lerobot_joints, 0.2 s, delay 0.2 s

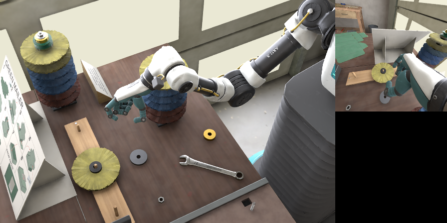R joints 45 9 97 2 -88 46, 652 -284 212, 35 33 -88, 78 -63 7, 28, tips 16 17 107, 16 77 108, 6 43 75, -10 40 66, -22 39 60. Torso joints 271. Base. Camera 942 383 1242, -32 -49 -81, -83 55 0
{"j1.pos": 45.2, "j2.pos": 8.7, "j3.pos": 97.0, "j4.pos": 2.2, "j5.pos": -88.0, "j6.pos": 46.1, "grip.pos": 29, "thumb_x.pos": 15.9, "thumb_y.pos": 17.0, "thumb_z.pos": 106.7, "index_x.pos": 16.1, "index_y.pos": 77.1, "index_z.pos": 107.7, "middle_x.pos": 6.3, "middle_y.pos": 43.1, "middle_z.pos": 74.5, "ring_x.pos": -9.9, "ring_y.pos": 40.1, "ring_z.pos": 66.2, "little_x.pos": -21.6, "little_y.pos": 38.7, "little_z.pos": 59.5, "t1.pos": 271.2, "forward.pos": 0.0, "left.pos": 0.0, "turn_left.pos": 0.0}

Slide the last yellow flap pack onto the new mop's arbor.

{"j1.pos": 50.1, "j2.pos": 5.5, "j3.pos": 71.8, "j4.pos": -4.0, "j5.pos": -70.0, "j6.pos": 50.5, "grip.pos": 29, "thumb_x.pos": 15.7, "thumb_y.pos": 17.6, "thumb_z.pos": 106.3, "index_x.pos": 15.9, "index_y.pos": 77.7, "index_z.pos": 106.9, "middle_x.pos": 6.3, "middle_y.pos": 43.1, "middle_z.pos": 74.6, "ring_x.pos": -10.0, "ring_y.pos": 40.2, "ring_z.pos": 65.9, "little_x.pos": -21.4, "little_y.pos": 38.6, "little_z.pos": 59.5, "t1.pos": 271.2, "forward.pos": 0.0, "left.pos": 0.2, "turn_left.pos": 0.0}
